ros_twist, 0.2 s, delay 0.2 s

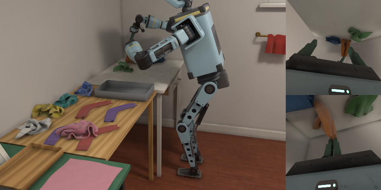R 660 -417 1028, 41 -2 -91, 5 100 0, 4. L 446 18 973, 2 -81 -59, 100 2 1, 101. Base. Camera -235 2115 1489, 28 -89 -36, -96 -29 -2

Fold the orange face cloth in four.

right_twist: {linear: {x: -0.055, y: 0.007, z: 0.148}, angular: {x: 0.02, y: -0.10, z: -0.36}}
right_gripper: {position: 0.000}
left_twist: {linear: {x: 0.000, y: 0.000, z: 0.000}, angular: {x: 0.00, y: 0.00, z: 0.00}}
left_gripper: {position: 0.101}
cmd_vel: {linear: {x: 0.000, y: 0.000}, angular: {z: 0.00}}
